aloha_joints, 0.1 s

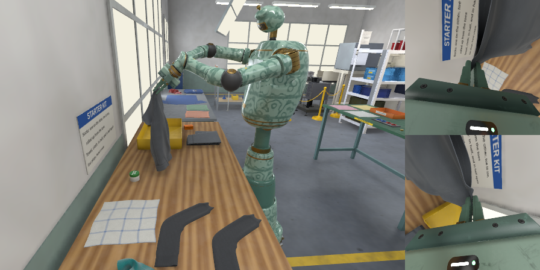R joints 100 15 -107 75 78 -69 4, 654 -70 1323, 71 0 -70, 70 -1 71, 4. L joints 73 23 -64 81 63 -90 -13, 654 137 1319, 71 -1 -71, -71 2 -71, 9. Torso joints 597. Base. Camera 525 1290 1518, -9 -93 -36, -100 9 2
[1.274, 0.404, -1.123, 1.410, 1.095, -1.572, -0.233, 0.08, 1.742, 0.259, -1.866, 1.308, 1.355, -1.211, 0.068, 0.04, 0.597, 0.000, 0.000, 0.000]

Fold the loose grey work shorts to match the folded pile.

[1.274, 0.406, -1.123, 1.414, 1.096, -1.574, -0.231, 0.05, 1.743, 0.258, -1.866, 1.308, 1.354, -1.212, 0.070, 0.01, 0.597, 0.000, 0.000, 0.000]
